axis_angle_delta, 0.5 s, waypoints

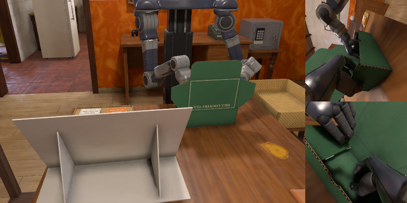R 483 -35 778, 0 1 -100, 93 36 1, 24, tips 15 27 124, 21 66 126, 4 66 125, -13 67 122, -28 69 109. L 490 103 824, 65 -19 -73, -6 95 -30, 35, tips 14 -21 124, 21 -71 125, 4 -72 125, -13 -68 122, -28 -69 110. Base. Camera 1436 -325 1304, -90 10 -43, 11 99 0

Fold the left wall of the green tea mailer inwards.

right position: -0.1 0.0 -1.1; rotation: -0.64 0.76 0.07 0.4; gripper: 2.1; thumb: 0.3 0.4 0.0; index: 0.1 0.1 0.0; middle: 0.0 0.0 0.0; little: 0.1 0.0 -0.1
left position: 0.6 0.5 -1.9; rotation: 0.88 -0.46 0.13 8.0; gripper: 1.4; thumb: 0.3 -1.4 -0.2; index: 0.0 0.8 -0.2; middle: 0.0 0.6 -0.1; ring: 0.0 0.3 0.0; little: 0.0 0.3 0.0
base: 0.0 0.0 0.0
